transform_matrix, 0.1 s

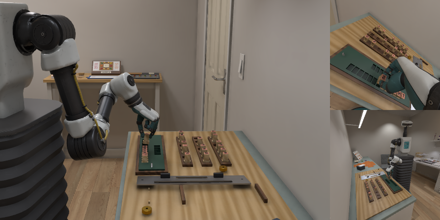R 361 -363 91, 4 11 -99, 24 -97 -10, 5, tips 16 32 124, 16 60 126, 7 45 63, -10 42 56, -22 42 51. Base. Camera -928 -672 546, 95 18 -26, 18 -98 1
matrix: 0.971 0.237 0.036 0.361 0.232 -0.966 0.111 -0.363 0.061 -0.100 -0.993 0.091; gripper: 0.005; thumb: 0.016 0.032 0.124; index: 0.016 0.060 0.126; middle: 0.007 0.045 0.063; ring: -0.010 0.042 0.056; little: -0.022 0.042 0.051
base: 0.000 0.000 0.000

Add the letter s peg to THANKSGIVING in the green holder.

matrix: 0.972 0.234 -0.025 0.358 0.235 -0.962 0.140 -0.361 0.009 -0.142 -0.990 0.077; gripper: 0.000; thumb: 0.017 0.045 0.120; index: 0.018 0.049 0.122; ring: -0.010 0.042 0.057; little: -0.021 0.042 0.051
